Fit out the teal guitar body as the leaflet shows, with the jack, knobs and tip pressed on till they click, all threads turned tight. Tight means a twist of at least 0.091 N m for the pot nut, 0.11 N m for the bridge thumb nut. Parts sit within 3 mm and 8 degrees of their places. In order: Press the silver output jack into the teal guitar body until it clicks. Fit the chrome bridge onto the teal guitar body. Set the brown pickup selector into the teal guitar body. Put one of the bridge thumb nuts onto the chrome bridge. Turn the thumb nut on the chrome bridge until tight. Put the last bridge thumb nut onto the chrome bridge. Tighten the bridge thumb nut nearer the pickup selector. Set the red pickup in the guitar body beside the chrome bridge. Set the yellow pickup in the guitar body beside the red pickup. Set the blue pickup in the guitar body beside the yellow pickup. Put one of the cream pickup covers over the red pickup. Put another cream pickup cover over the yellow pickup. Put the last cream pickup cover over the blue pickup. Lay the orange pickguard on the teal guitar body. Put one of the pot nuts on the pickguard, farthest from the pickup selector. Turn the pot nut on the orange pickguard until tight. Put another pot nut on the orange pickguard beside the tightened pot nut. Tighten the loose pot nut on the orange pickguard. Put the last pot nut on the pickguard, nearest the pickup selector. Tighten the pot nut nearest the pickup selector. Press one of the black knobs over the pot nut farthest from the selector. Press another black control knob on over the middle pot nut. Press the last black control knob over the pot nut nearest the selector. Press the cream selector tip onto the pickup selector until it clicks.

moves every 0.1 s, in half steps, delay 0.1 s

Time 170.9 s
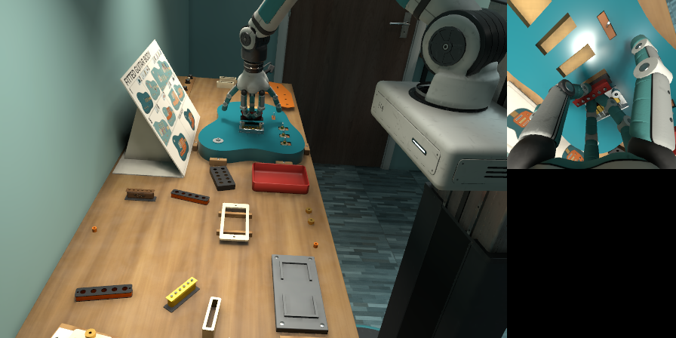C529 R508628574505599515503515401012t500486646i589471645m508511646r492511646l411471645e550494508

R504508500508500498500
R504508498
R502506499
R502504499
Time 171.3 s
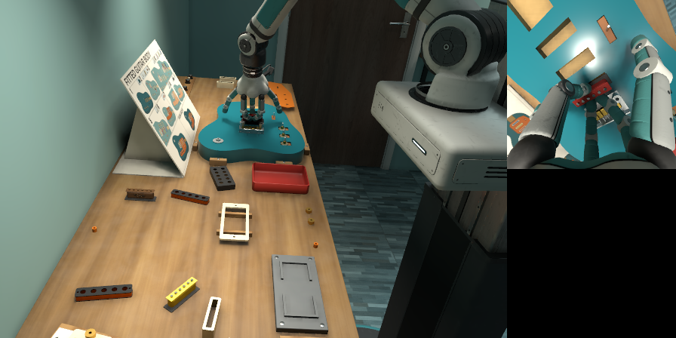C529 R508630574506598520503519402012t500486646i589471645m508511646r492511646l411471645e549495508

R500500496
R495498491m500492497r500491496
R495498491498500501500
R500500496489500506500
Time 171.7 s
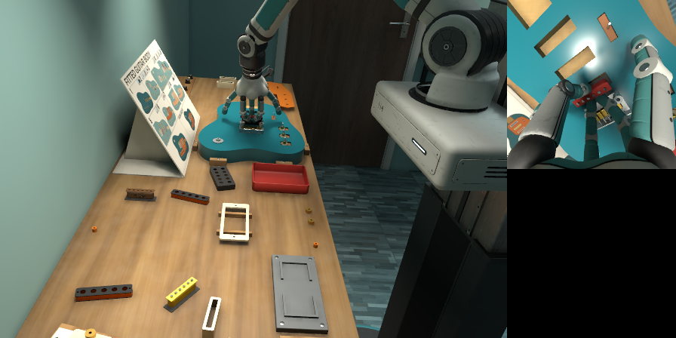C529 R508631574506598520503520402012t500486646i589471645m508511646r492511646l411471645e549496507

R504504503480500509500
R506506506475498509500
R506506506478498510500
R505504504
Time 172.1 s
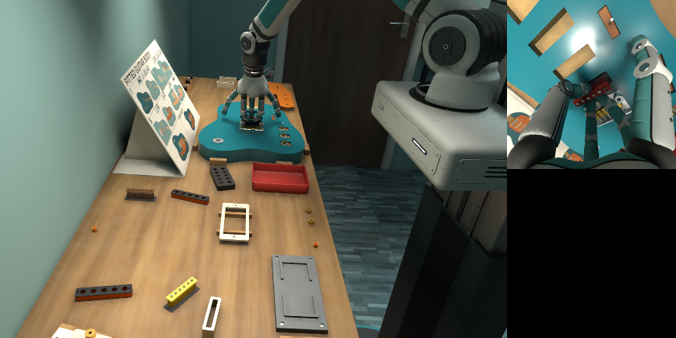C529 R508632574502600508503508400012t500486646i589471645m509511646r492510646l411471645e551498511

R505504502495500503500
R504504500
hold
R502500499
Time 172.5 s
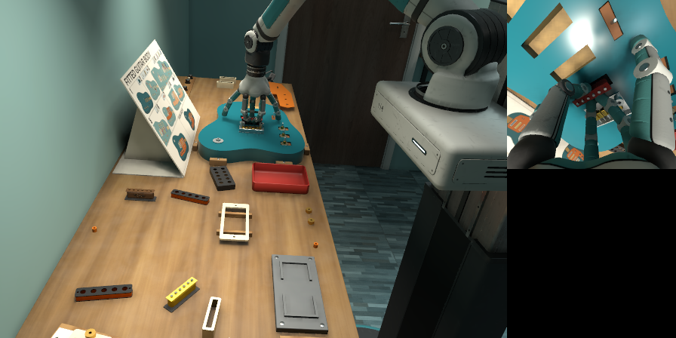C529 R508634575499600502503502400012t500486646i589471645m509511646r492510646l411471645e552501513

R502498499
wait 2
Rt500508495m500494497r500494497
Rt500502499m500498499r500498499
Rt500499500m500501500r500501500
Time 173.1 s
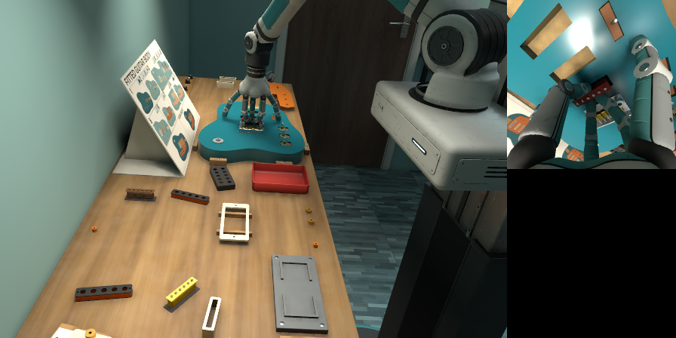C529 R508634575499600502503502400013t500485647i589471645m509511646r492511646l411471645e552501513

Rm501501500r499501500
Rt500500499m501501500
Rt500500499m501501500r499501500
Rt500497500m503503500r497503500
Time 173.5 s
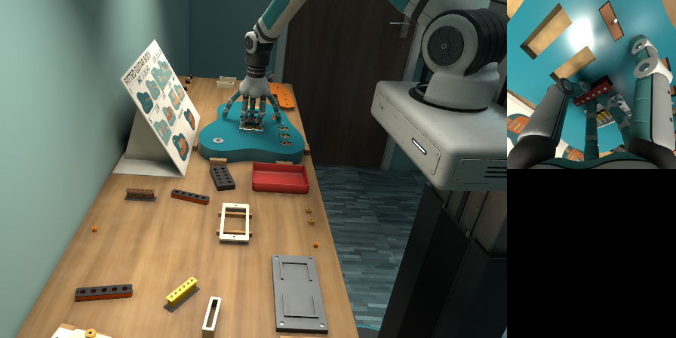C529 R508634575499600502503502400016t500483647i589471645m509512646r491512646l411471645e552501513

Rt500493500i509497495m505506500r495506500l491497495
Rt500493500i513496492m505507501r496505500l484495491
Rt500496500i513496492m505507502r497505501l484495490
R503496496t500499500i513496491m505507502r497505501l486496490
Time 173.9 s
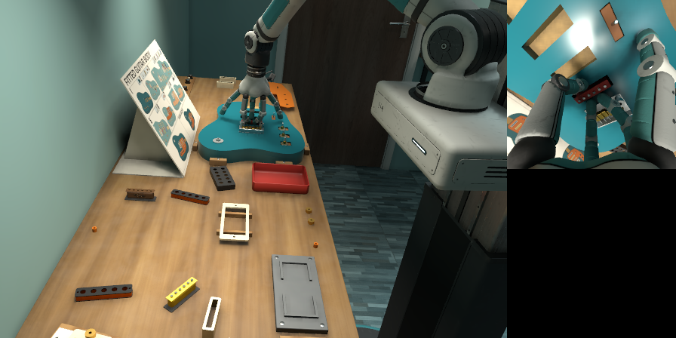C529 R508633575499600502503502400026t500476647i600468639m511516645r489516645l397466637e552501513

R503480494i510497493m506507502r497505502l491497493
R502462483500502500500i508497494m505506502l494498495
R494452451500510500500i505498495m502502501r499500500l497499497
R488458415500518500500i503499497m498498500r500499500
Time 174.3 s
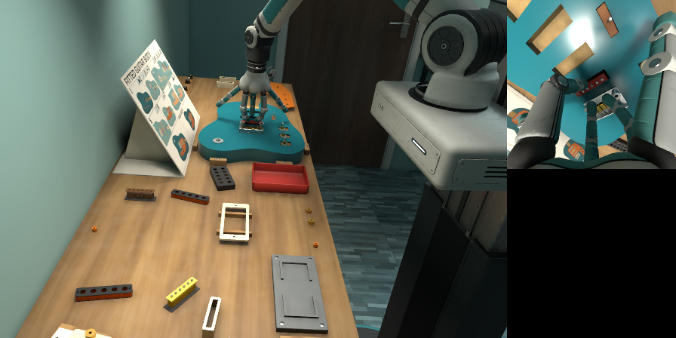C529 R508627571499600502500502400035t500476647i612464630m516522647r486520647l388464630e553495510

R482474389500526500500m497497500
R481486378500530500500r501499500l497499497
R481494374498534501500
R481498374498538501500i502499498
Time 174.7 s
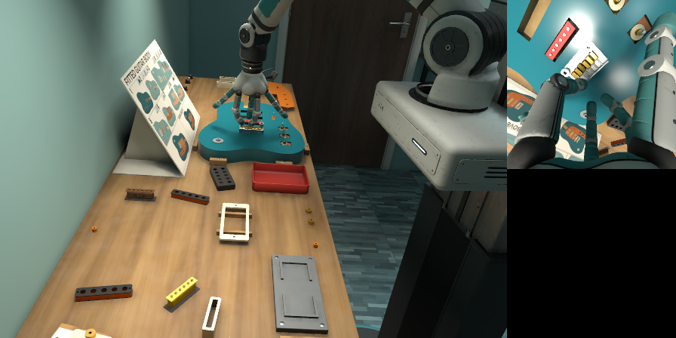C529 R504624549499600503482502402032t500476647i610464632m514519647r486519647l390464632e551485501

R481500374498542501500
R481498374498546501500
R483498373498548501500i504499496
R483498373498548501500
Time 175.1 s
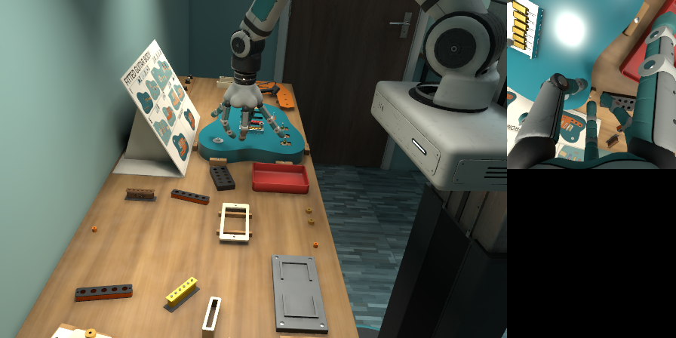C529 R499624519499600503448502415031t500476647i609464632m513519647r487519647l389464631e546476485

R482498375498550501500
R482498375496552502500
R482498375496554502500
R482498375498554501500
